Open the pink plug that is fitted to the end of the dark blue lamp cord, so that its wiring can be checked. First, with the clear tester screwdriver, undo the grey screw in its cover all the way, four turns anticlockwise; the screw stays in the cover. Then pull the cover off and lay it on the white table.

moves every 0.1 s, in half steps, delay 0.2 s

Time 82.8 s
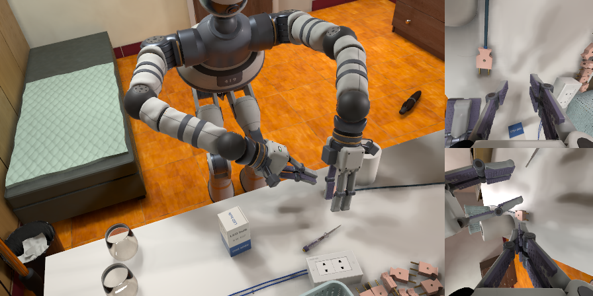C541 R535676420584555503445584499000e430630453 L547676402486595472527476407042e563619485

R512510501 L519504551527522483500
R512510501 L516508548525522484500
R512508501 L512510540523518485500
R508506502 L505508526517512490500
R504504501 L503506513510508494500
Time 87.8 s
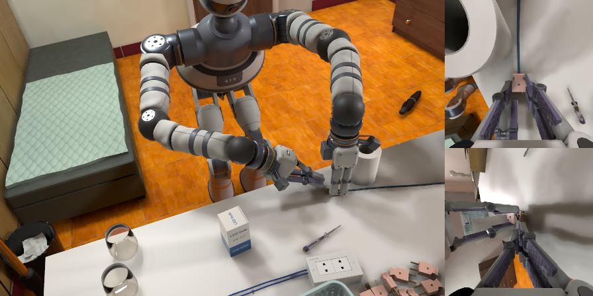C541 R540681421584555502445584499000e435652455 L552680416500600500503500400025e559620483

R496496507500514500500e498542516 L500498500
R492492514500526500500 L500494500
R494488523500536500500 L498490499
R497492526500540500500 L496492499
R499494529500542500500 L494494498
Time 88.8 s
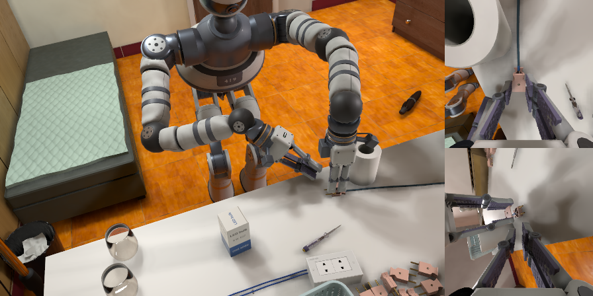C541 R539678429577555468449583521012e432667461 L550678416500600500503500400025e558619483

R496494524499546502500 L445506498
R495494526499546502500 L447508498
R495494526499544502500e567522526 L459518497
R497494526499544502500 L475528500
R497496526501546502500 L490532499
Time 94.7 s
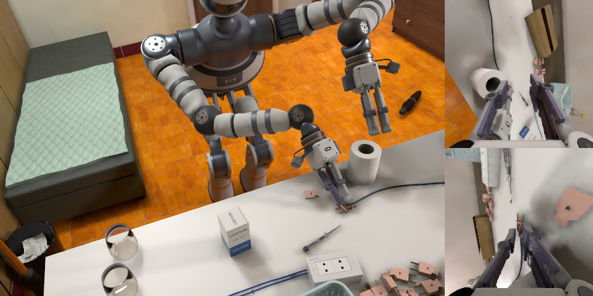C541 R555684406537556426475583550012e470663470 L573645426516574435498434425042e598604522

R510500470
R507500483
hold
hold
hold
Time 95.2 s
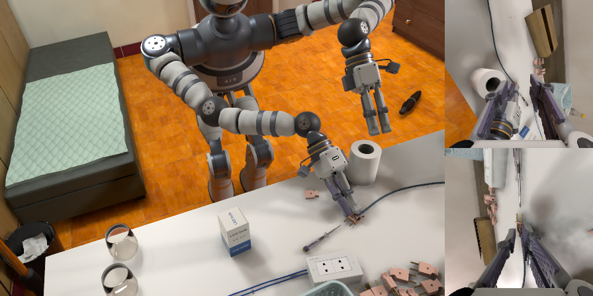C541 R557684399537556426475583550012e475656471 L573645426516574435498434424042e598604522

hold
R492488512
R483472526
R472458536
R462450540500500500528
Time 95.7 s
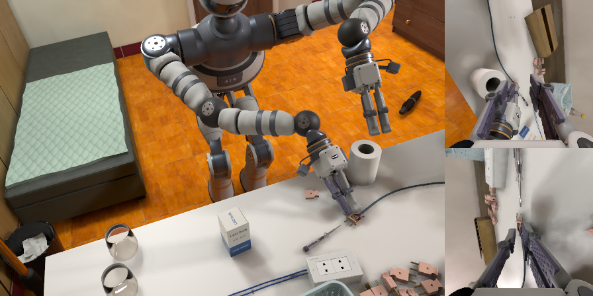C541 R556683400537556426475583550012e475657471 L573645426516574435498434424042e598604522

R451442543500496500500
R441438542500492500500
R431434541500484500500
R425438540502478501500
R426442536502476501500
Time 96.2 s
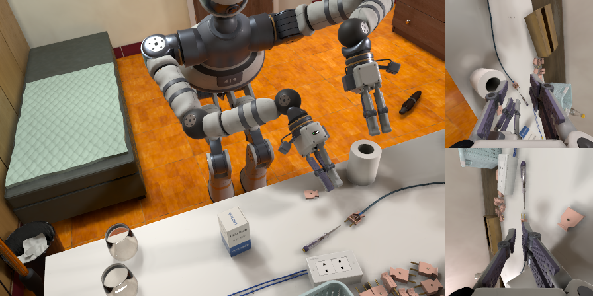C541 R545670410540555427473583549013e462661465 L573645426516574435498434425042e598604522

R432448531499478502500
R453462522499484502500
R472478513
R490492506502496501500
hold
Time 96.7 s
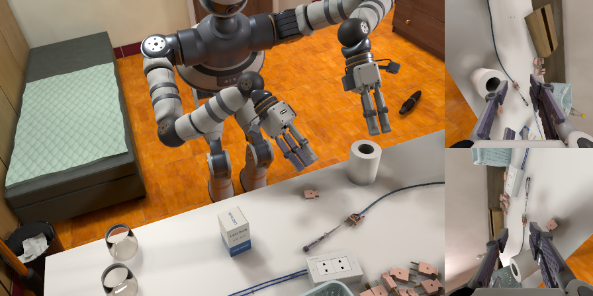C541 R531658418551556435466583544040e445662460 L573645426516574435498434425042e598604522

hold
hold
hold
hold
hold
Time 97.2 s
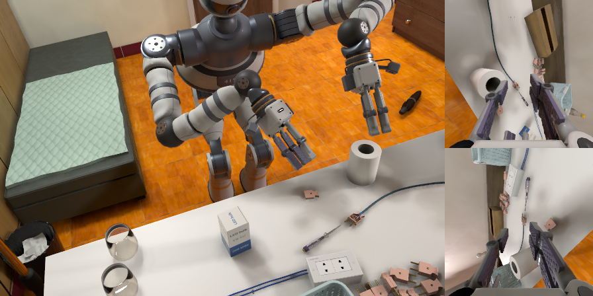C541 R530657418552556436465583544040e443662459 L573645426516574435498434424042e598604522

hold
hold
hold
hold
hold
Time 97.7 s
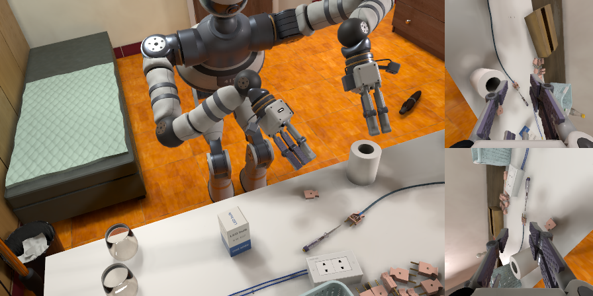C541 R530657418552556435465583544040e443662459 L573645426516574435498434424042e598604522

done
